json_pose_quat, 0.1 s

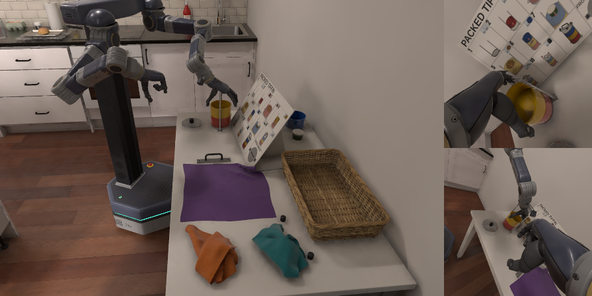R 399 -342 1100, 8 19 -98, 42 89 21, 38, tips 15 10 124, 15 84 126, 6 44 74, -10 40 66, -21 39 59. L 569 -56 955, -2 11 -99, -95 -32 -1, 96, tips 16 20 118, 21 -115 119, 4 -115 120, -13 -115 117, -28 -110 98. Base. Camera 1035 -1329 1604, -28 78 -55, 94 34 0
{"right": {"position": [0.399, -0.342, 1.100], "rotation": [0.019, 0.216, 0.971, 0.103], "gripper": 0.038, "thumb": [0.015, 0.010, 0.124], "index": [0.015, 0.084, 0.126], "middle": [0.006, 0.044, 0.074], "ring": [-0.010, 0.040, 0.066], "little": [-0.021, 0.039, 0.059]}, "left": {"position": [0.569, -0.056, 0.955], "rotation": [0.037, -0.811, 0.582, 0.039], "gripper": 0.096, "thumb": [0.016, 0.020, 0.118], "index": [0.021, -0.115, 0.119], "middle": [0.004, -0.115, 0.120], "ring": [-0.013, -0.115, 0.117], "little": [-0.028, -0.110, 0.098]}, "base": [0.000, 0.000, 0.000]}

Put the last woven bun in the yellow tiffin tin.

{"right": {"index": [0.015, 0.084, 0.125], "middle": [0.006, 0.044, 0.073], "ring": [-0.010, 0.040, 0.065]}, "left": {"position": [0.566, -0.058, 0.977], "thumb": [0.016, 0.021, 0.118], "little": [-0.028, -0.113, 0.097]}}
